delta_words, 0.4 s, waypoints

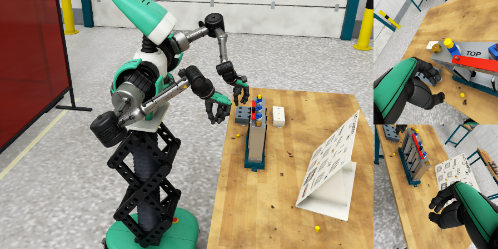R 104 660 1224, 0 100 1, 83 0 55, 4, tips 15 37 124, 24 57 125, 6 56 125, -10 41 66, -21 39 60. L 259 813 1689, -1 100 0, -76 0 -65, 27, tips 15 -26 124, 24 -67 125, 6 -68 125, -10 -40 66, -21 -39 59. Base. Camera 1012, 0 49 87, 100 0 0

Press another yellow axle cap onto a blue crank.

R left 48 near 90 tipnear 1 cw 9 tipleft 1 open 1i500501499m500501501l500500500 L right 0 tipaway 0 open 1t500500500i499500500m500500500r500500501l500500500 B500500500
